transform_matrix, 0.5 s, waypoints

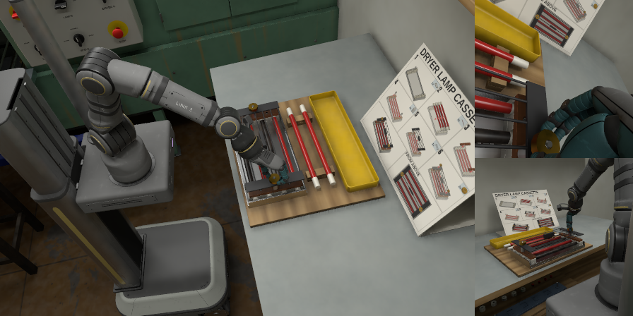R 488 -163 99, -2 1 -100, 85 -52 -2, 21, tips 14 23 104, 20 56 105, 5 57 106. Base. Camera 460 -816 1009, -6 63 -78, 99 -8 -13
matrix: 0.519 0.855 -0.019 0.488 0.855 -0.519 0.007 -0.163 -0.004 -0.020 -1.000 0.099; gripper: 0.021; thumb: 0.014 0.023 0.104; index: 0.020 0.056 0.105; middle: 0.005 0.057 0.106
base: 0.000 0.000 0.000

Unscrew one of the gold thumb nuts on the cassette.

matrix: -0.533 0.846 -0.003 0.489 0.846 0.533 0.001 -0.165 0.002 -0.002 -1.000 0.099; gripper: 0.006; thumb: 0.014 0.043 0.097; index: 0.019 0.047 0.103; middle: 0.005 0.044 0.101
